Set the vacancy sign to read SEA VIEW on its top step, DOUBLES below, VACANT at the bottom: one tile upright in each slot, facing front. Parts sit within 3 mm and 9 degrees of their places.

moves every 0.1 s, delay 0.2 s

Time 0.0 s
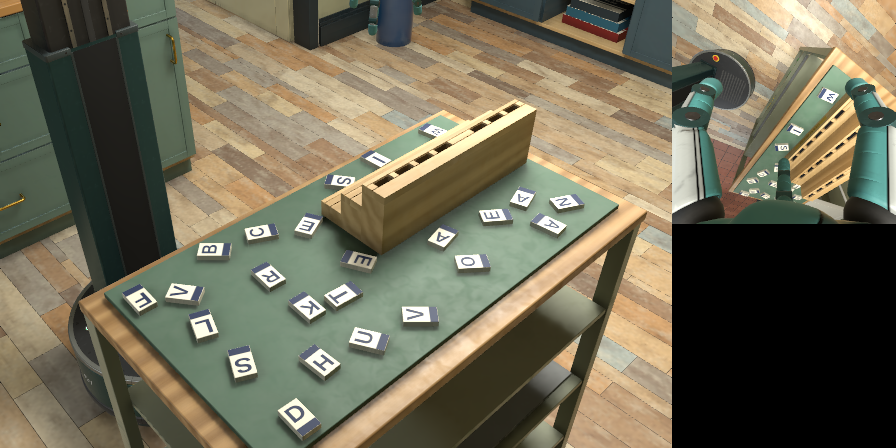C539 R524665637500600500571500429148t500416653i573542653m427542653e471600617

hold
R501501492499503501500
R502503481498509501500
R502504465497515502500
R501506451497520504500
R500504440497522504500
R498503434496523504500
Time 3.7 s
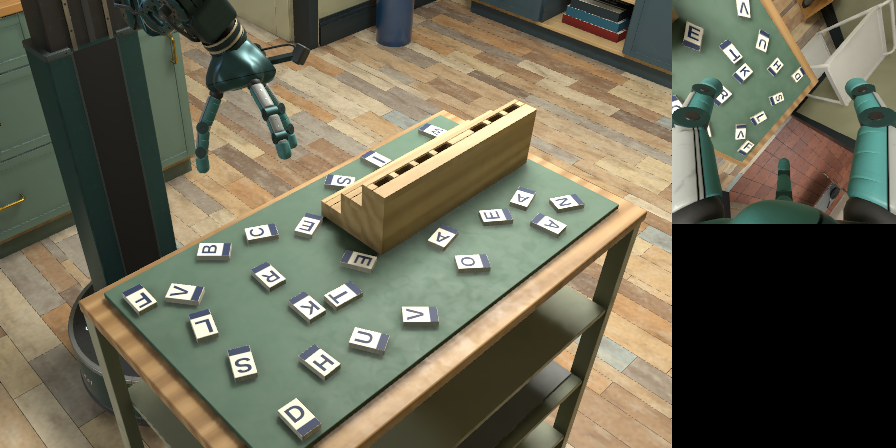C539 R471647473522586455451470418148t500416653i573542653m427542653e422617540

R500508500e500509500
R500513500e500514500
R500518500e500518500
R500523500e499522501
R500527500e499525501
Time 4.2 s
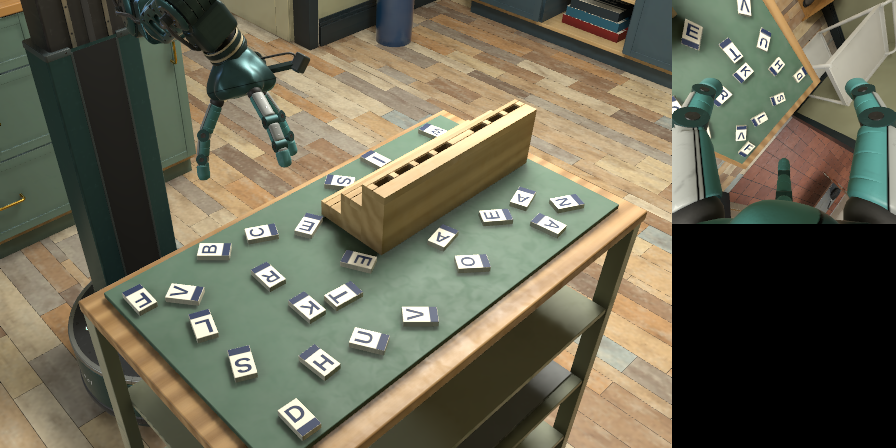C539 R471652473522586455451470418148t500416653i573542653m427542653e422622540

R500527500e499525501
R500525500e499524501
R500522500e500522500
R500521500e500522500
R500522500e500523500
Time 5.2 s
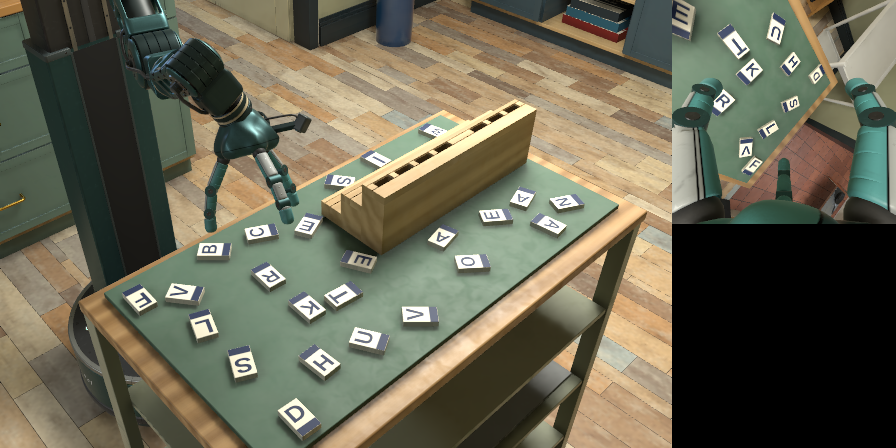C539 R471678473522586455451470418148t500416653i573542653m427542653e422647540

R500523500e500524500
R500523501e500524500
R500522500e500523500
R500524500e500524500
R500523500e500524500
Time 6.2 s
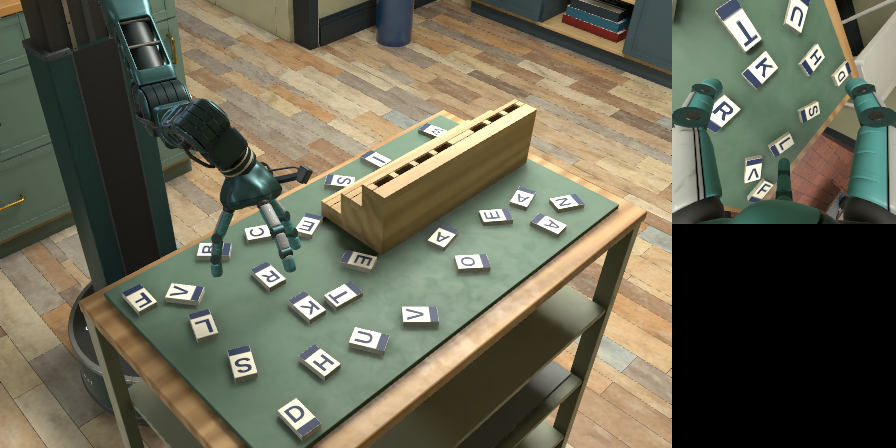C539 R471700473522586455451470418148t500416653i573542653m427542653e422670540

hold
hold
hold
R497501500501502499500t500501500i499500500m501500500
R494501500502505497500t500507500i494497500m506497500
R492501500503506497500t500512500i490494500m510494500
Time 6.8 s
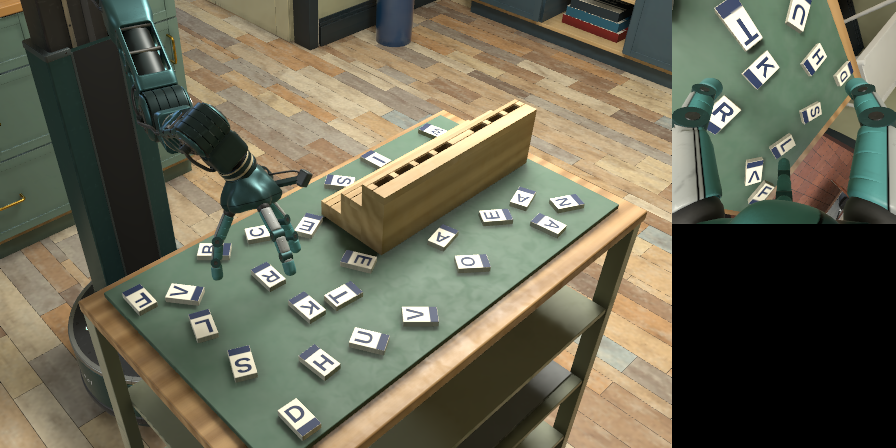C539 R471701473522586455451470418148t500416653i573542653m427542653e422671540

R491501500503507497500t500511500i490494500m510494500
R489501500504508496500t500509500i491495500m509495500
R486502501505510495500t500506500i491495500m509495500
R485501501506511494500t500505500i491495500m509495500
R484501501506512494500t500505500i491495500m509495500
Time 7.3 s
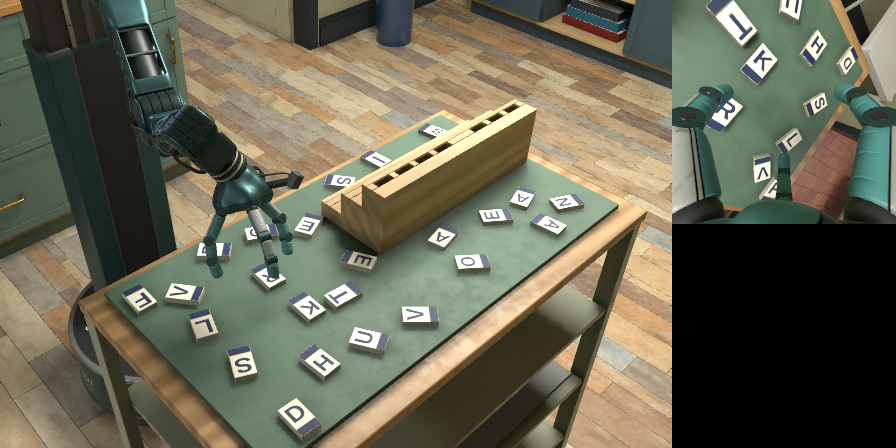C539 R466701473522588457440478423123t500430653i560535653m440535653e418675540

R483501501506513494500t500506500i491495500m509495500
R483501501507513493500t500508500i490495500m509495500
R482502502508513493500t500508500i490494500m510494500
R482501502508513493500t500508500i490494500m510494500
R482501502508513493500t500508500i490494500m510494500
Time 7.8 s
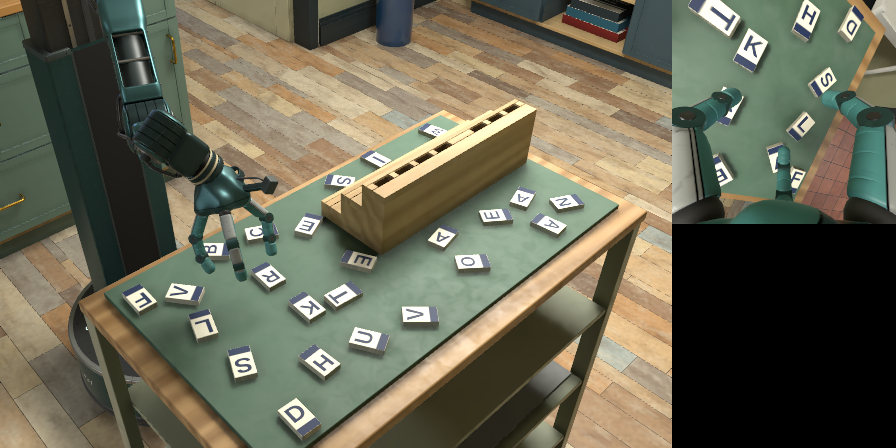C539 R457702474523590463422494438095t500440653i547527653m453527653e411679540

R482501502508513493500t500508500i490494500m510494500
R482501502508512493500t500509500i490494500m510494500
R482501502508512493500t500512500i495497500m505497500
R482501502509512493500t500512500i496497500m505497500
R482502503509513493500t500512500
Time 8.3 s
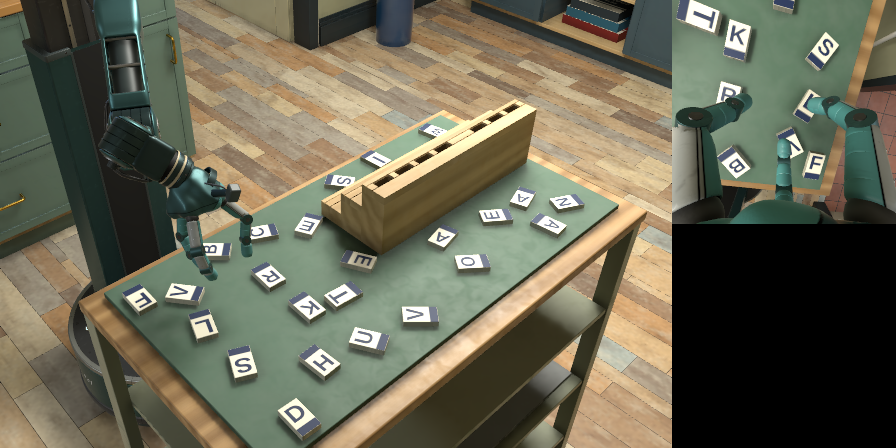C539 R448702475527592470410513457065t500452653i532519653m468519653e403684541

R483503503509512493500t500506498i490494497m510494497
R484503503509512493500t500502500i499499500m501500500
R484503503510512493500t500502500
R484505503510511493500i504502501m496502501
R486507503510510494500
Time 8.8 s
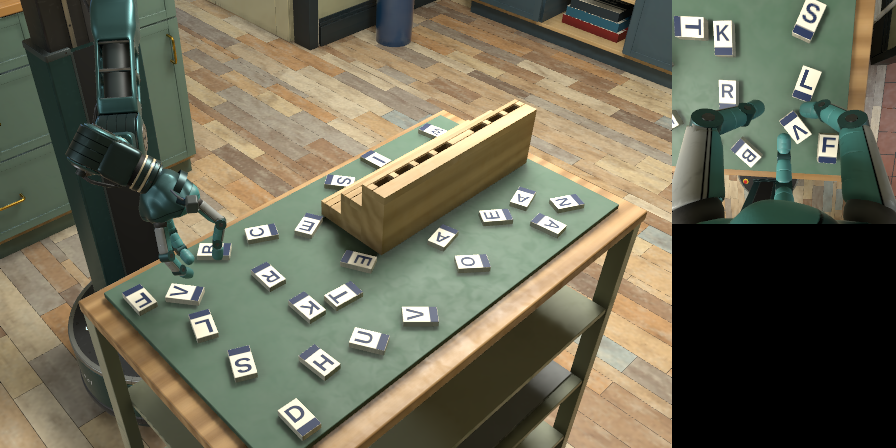C539 R439703477533592479406529482047t500465652i526515652m474515652e396688543

R487509503509510494500
R488510504509509495500
R489511503509508495500
R492512503507506497500
R495513502504504498500
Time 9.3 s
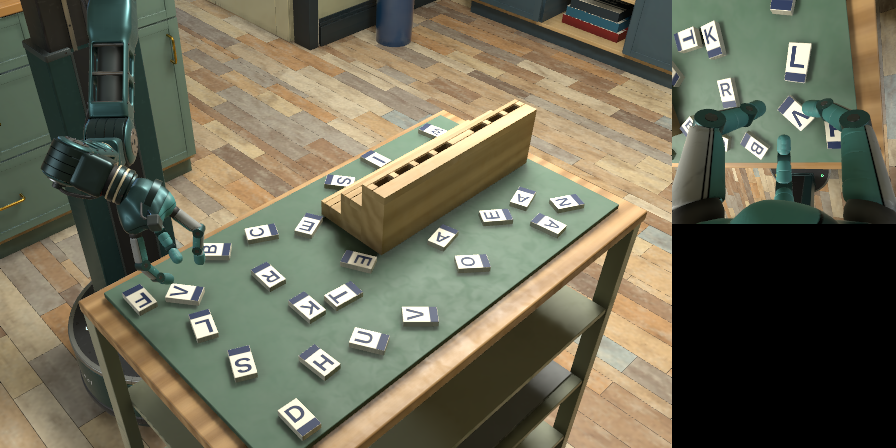C539 R432707479540591489409540504050t500467653i529517653m471517653e391691546

R497513501503503499500
R498512501503502499500
R498508501502501500500
hold
R500500500
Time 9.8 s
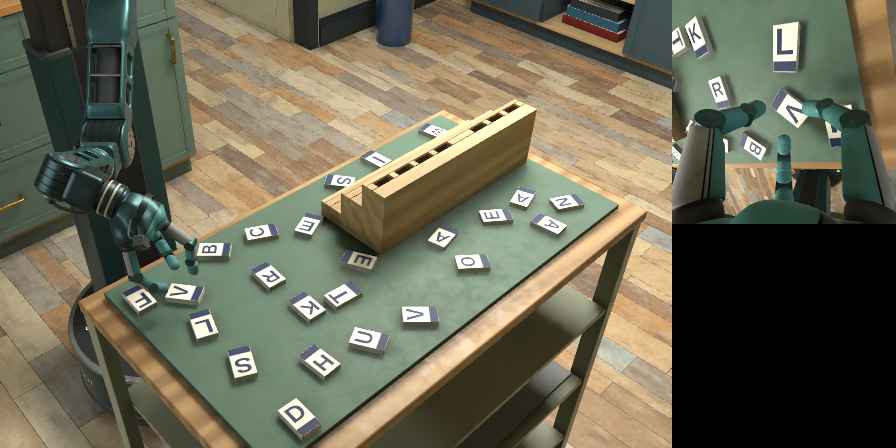C539 R430714480542590493411543513050t500467653i529517653m471517653e389693548

hold
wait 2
R500506500
R501511500500501500500
R501514500
R501513500
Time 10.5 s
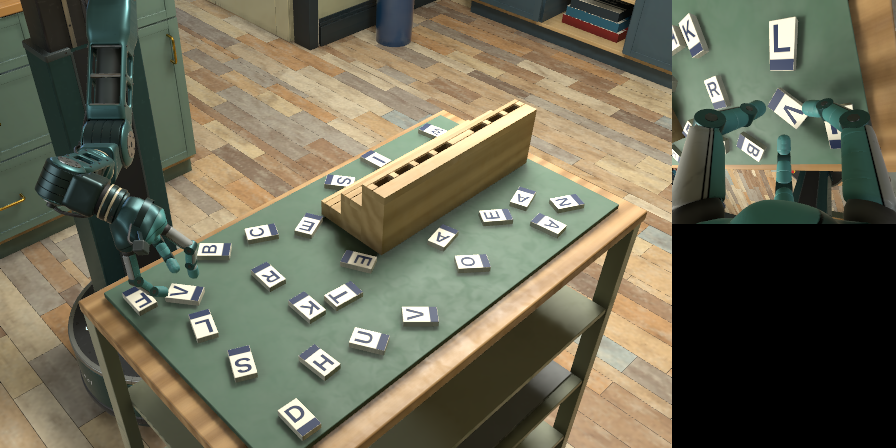C539 R430716480542591493411542514050t500467653i529517653m471517653e389693548

R500509500
hold
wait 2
Ri493496502m507496502
Ri491495500m509495500
Ri490494499m510494499
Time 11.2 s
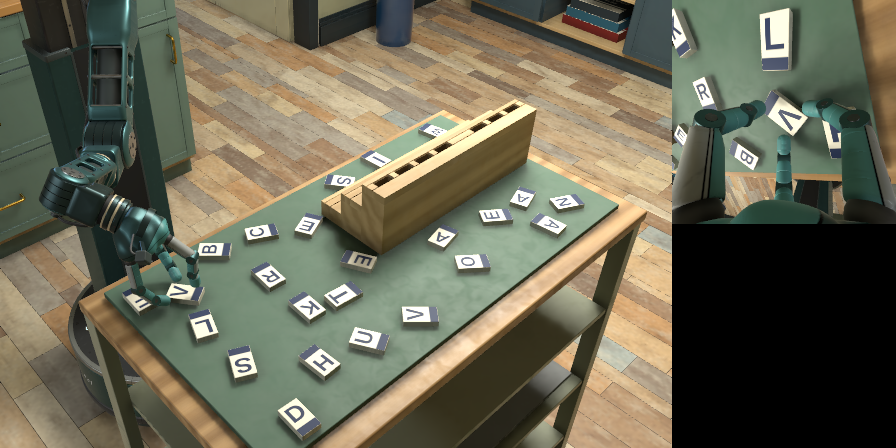C539 R430720480542591493411542514050t500467653i529517653m471517653e389694549

Ri488493497m512493497
Ri489493497m512493497
Ri488493496m512493496
hold
hold
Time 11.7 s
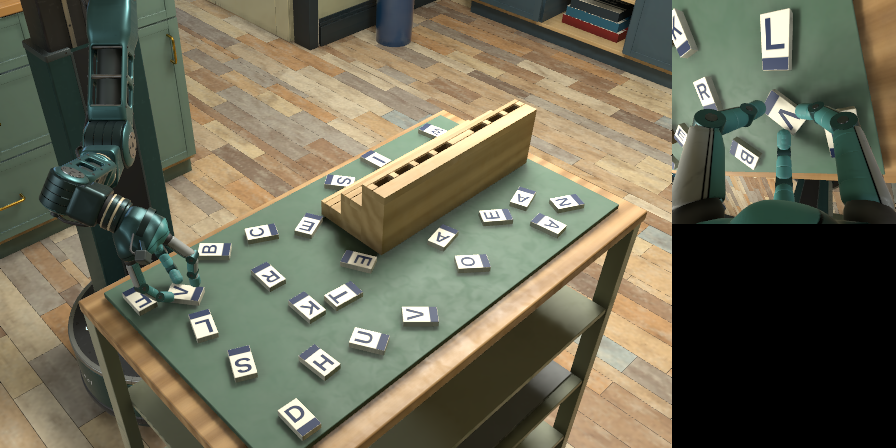C539 R430720480542591493411542514038t500467653i521512654m479512654e389694549

hold
R501490500
R504478503499499500500
R516471513493494502500
R529473526488489505500
R540478537485485508500
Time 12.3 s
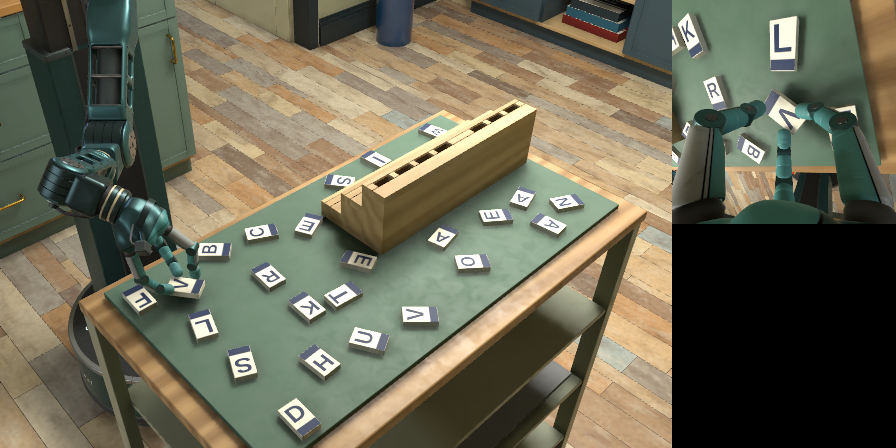C539 R433712482541591491410542510038t500467653i521512654m479512654e391694549

R545483543484484509500
R547488546485483508500
R547491546486483508500
R546492546487483507500
R546493547487483507500
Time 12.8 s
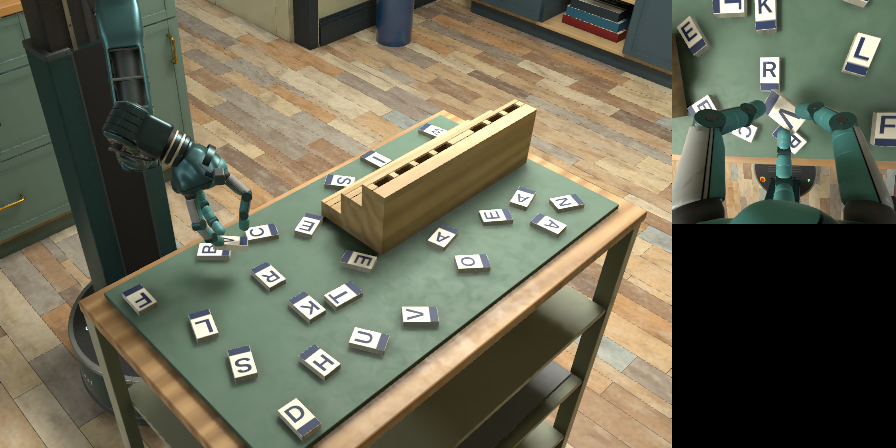C539 R455704503532591476407526474038t500467653i521512654m479512654e404700559

R546494547487483506500
R546494547487483506500
R546494547487483505500
R545495547487483505500
R545496547487483505500
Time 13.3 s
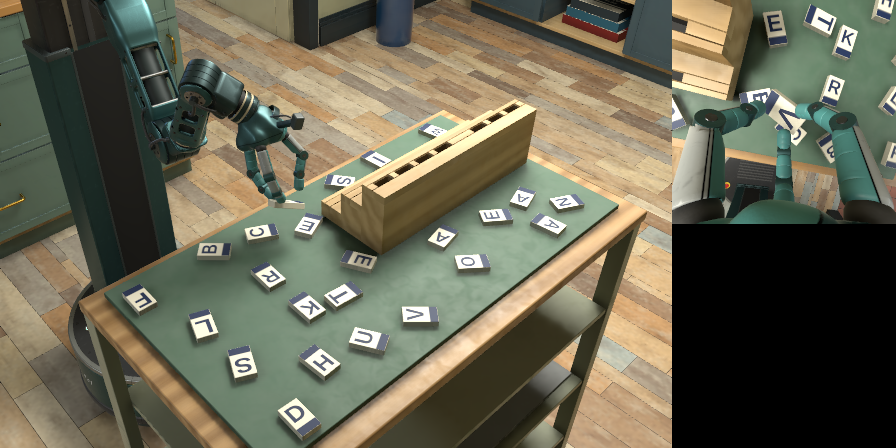C539 R478701527531588463418506443038t500467653i521512654m479512654e419702571

R546496547486483505500
R547496546485484505500
R548496545485484505500
R548497545484483505500
R548498545483483506500
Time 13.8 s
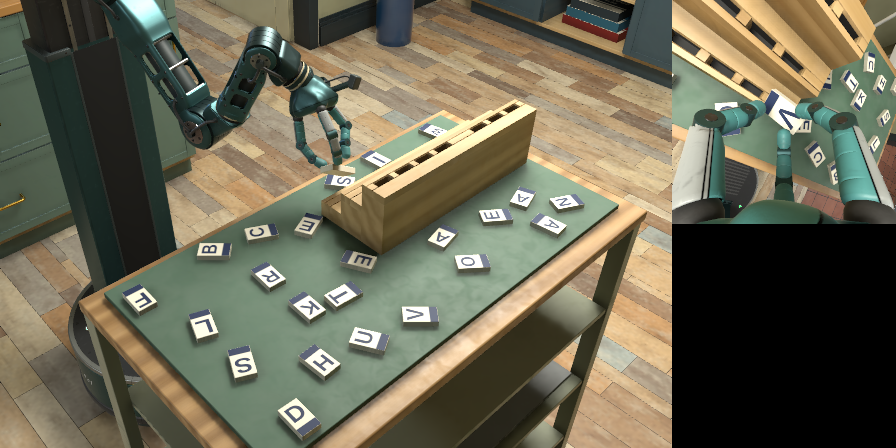C539 R502698551536580451438481424038t500467653i521512654m479512654e434701585

R548498544482482506500
R548499544480482507500
R548500544478481508500
R548500544477480510500
R546501542476480511500
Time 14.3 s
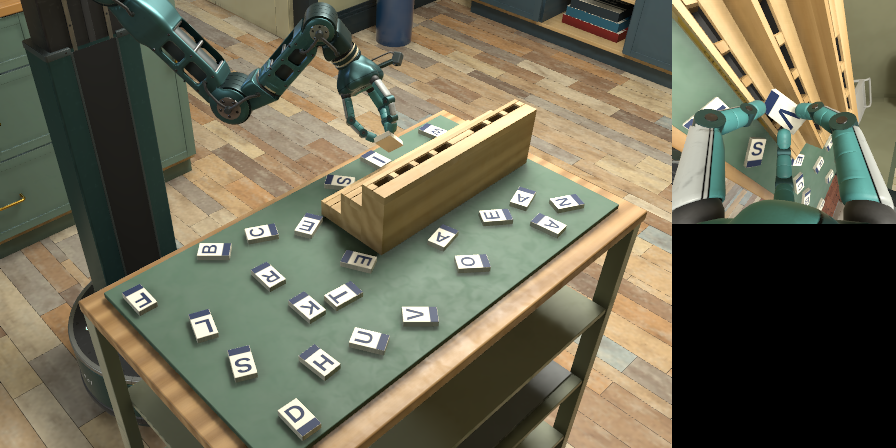C539 R528698574544565438469447421038t500467653i521512654m479512654e447694601

R544502539475480512500
R540504535475480513500
R535506531476480513500
R528510525479481513500
R522513520483483513500
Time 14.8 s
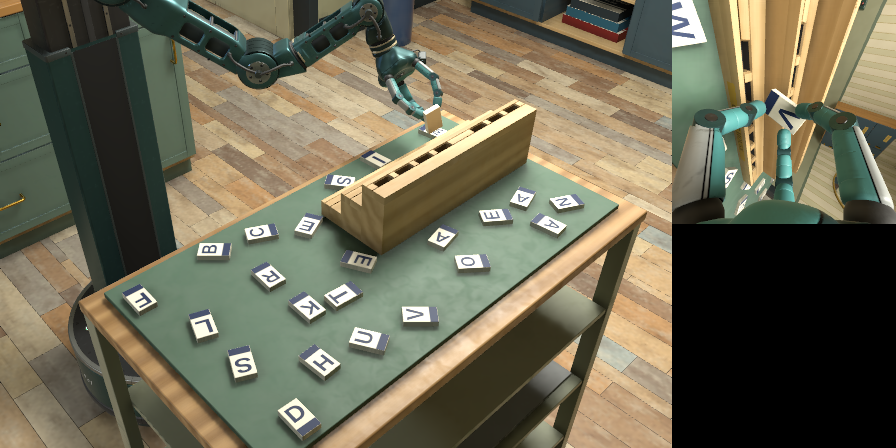C539 R550699594556547431508414449038t500467653i521512654m479512654e458681617

R514516512489488510500
R507518506494494505500
R502513502498498502500
hold
hold
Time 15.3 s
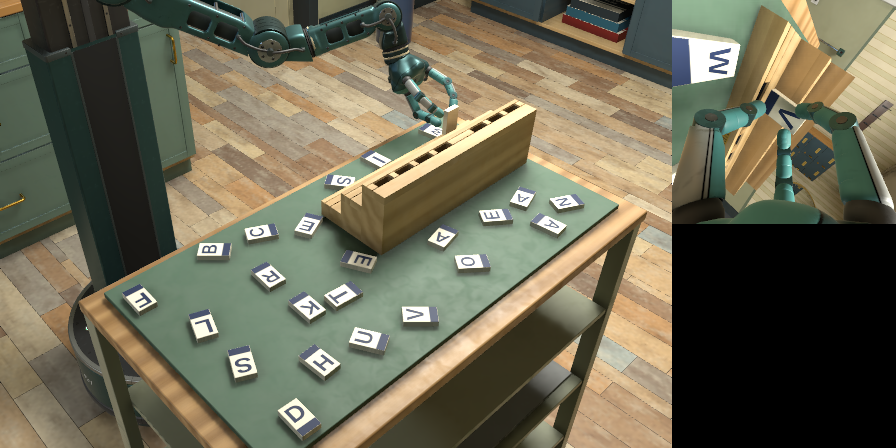C539 R557706600562542433528409469038t500467653i521512654m479512654e462675621

hold
R499502498
R499505498
R499507498
R500507499
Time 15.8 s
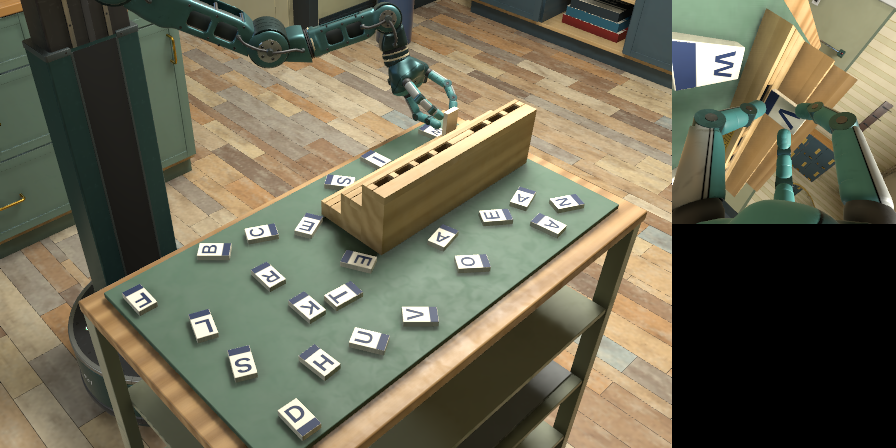C539 R556707600562542434528409469038t500467653i521512654m479512654e461675621

R500508500
R500509500
R500509500
R500507500
hold
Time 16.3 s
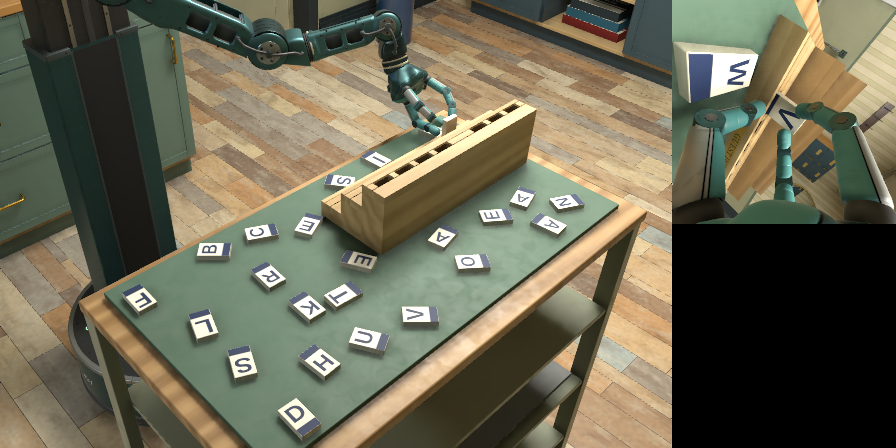C539 R556712600562542433528409469038t500467653i521512654m479512654e461676621

hold
hold
hold
Ri504502500m494504500
Ri507504500m491505500
Ri509505500m492505499
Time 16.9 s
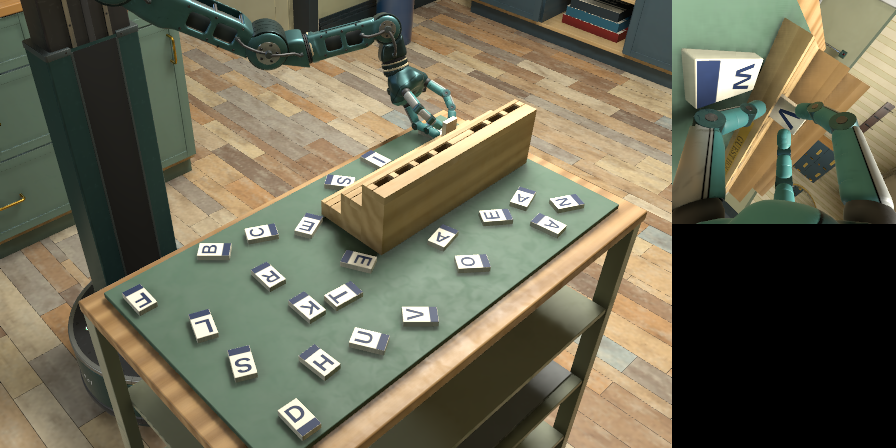C539 R556712600562542433528409469038t500467653i521512654m479512654e461676621

Ri506504500
Ri501501499m500500499
hold
Ri498499499
hold
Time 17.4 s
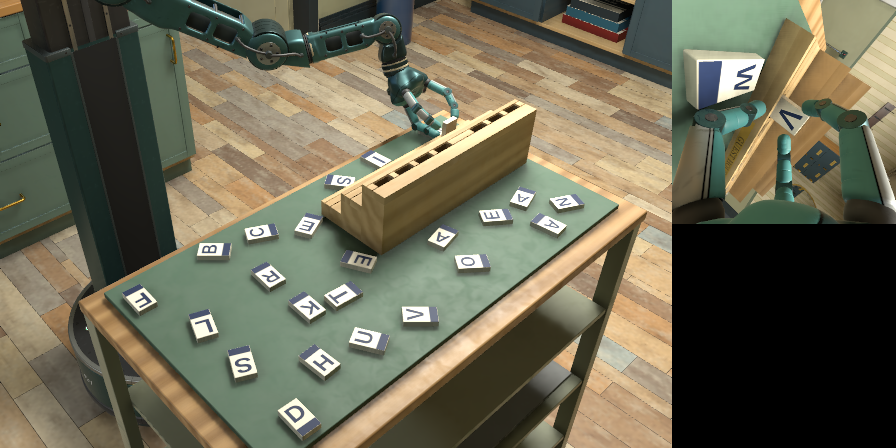C539 R556712600562542434528409469049t500467653i528516654m472516653e461676621

hold
hold
R494493506i502501500m499501500
R487486509499501500500
R480479499496502499500
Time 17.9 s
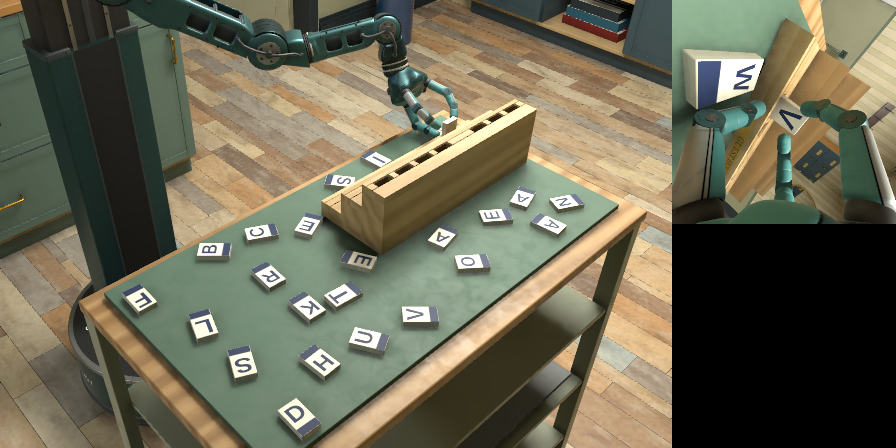C539 R556712600562542433528409469048t500467653i527516653m472516653e460677621

R476474481492504500500
R473473462489506502500
R473476450487506504500
R472480445487506505500
R472482444488506506500
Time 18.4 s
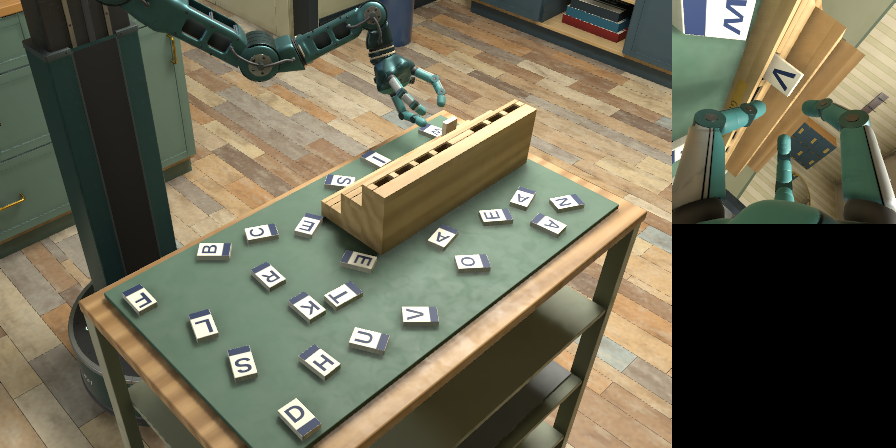C539 R545700591557535426528407478050t500467653i529517653m471517653e455685619

R472483444489506507500
R472485444490506507500
R472486444491506508500
R472487443493505508500
R471488443494505509500
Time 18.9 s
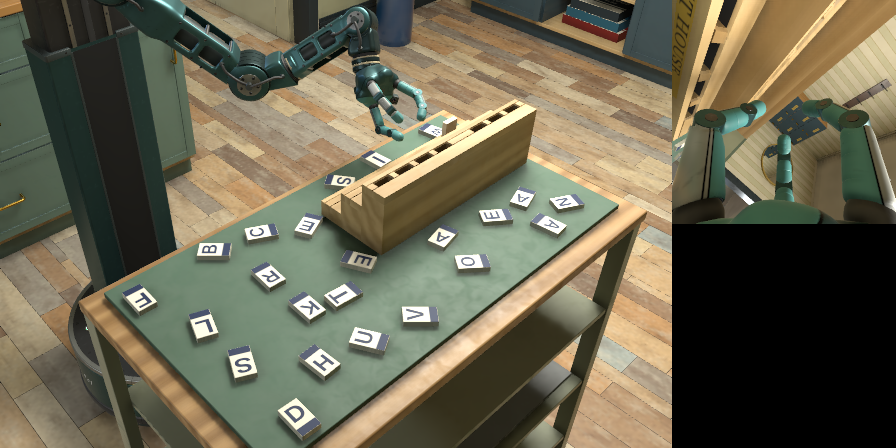C539 R529690559545524414539408494050t500467653i529517653m471517653e451690608

R470490443494505509500
R470491443495504509500
R470492443496504509500
R470494443497503509500
R470496443498503510500
